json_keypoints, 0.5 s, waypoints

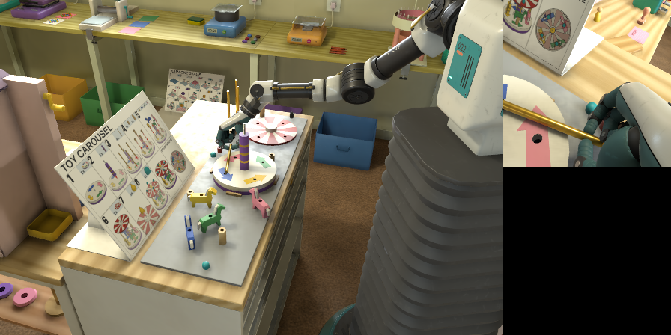R 523 -458 831, 7 37 -93, 98 -19 0, 0, tips 18 35 106, 19 55 108, 6 44 68, -10 40 61, -21 39 55. Base. Camera 607 792 1652, -10 -81 -58, -99 12 0
{"arm": {"points": [514.1, -501.9, 942.0, 513.0, -455.9, 830.7, 532.6, -459.7, 830.7], "thumb": [17.8, 34.7, 105.8], "index": [19.1, 54.9, 107.7], "middle": [6.4, 43.5, 68.1], "ring": [-9.6, 40.2, 60.5], "little": [-20.9, 39.4, 55.2]}, "base": [0.0, 0.0, 0.000]}

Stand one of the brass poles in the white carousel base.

{"arm": {"points": [516.2, -491.8, 969.1, 513.1, -455.5, 854.4, 532.7, -459.3, 854.4], "thumb": [17.8, 40.2, 103.8], "index": [19.8, 48.8, 105.8], "middle": [6.4, 44.6, 63.7], "ring": [-9.6, 40.7, 57.9], "little": [-21.1, 40.7, 51.6]}, "base": [0.0, 0.2, 0.000]}
